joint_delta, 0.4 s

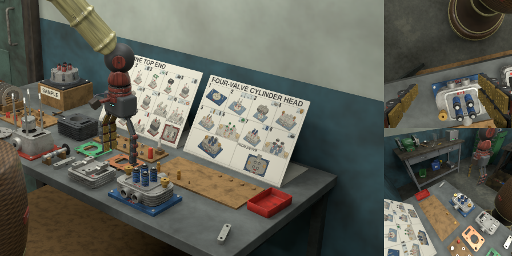R joints -1 -1 33 108 -1 40 -36, 480 11 208, 0 -1 -100, -62 79 0, 103. Torso joints 252. Base. Camera 596 -1530 929, 5 92 -38, 100 -4 3

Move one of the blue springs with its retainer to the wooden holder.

R428548510462506477304442 B500500500
